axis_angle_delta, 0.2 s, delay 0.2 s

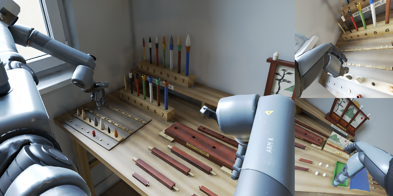R 538 -279 263, 0 0 -100, 100 0 0, 96, tips 17 -13 122, 29 106 123, 6 107 125, -18 107 121. L 387 436 126, 3 -2 -100, -55 -84 0, 17, tips 17 -30 123, 25 -64 125, 6 -64 125, -13 -41 66. Base. Camera 113 -542 711, 41 77 -49, 87 -49 -5

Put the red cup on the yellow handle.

right position: 0.0 0.0 0.0; thumb: 0.0 0.0 0.0
left position: -7.4 -4.6 -3.4; rotation: -0.01 0.13 0.99 7.5; thumb: 0.0 0.0 0.0; index: 0.0 0.0 0.0; middle: 0.0 0.0 0.0; ring: 0.0 0.0 0.0
base: 0.0 0.0 0.0
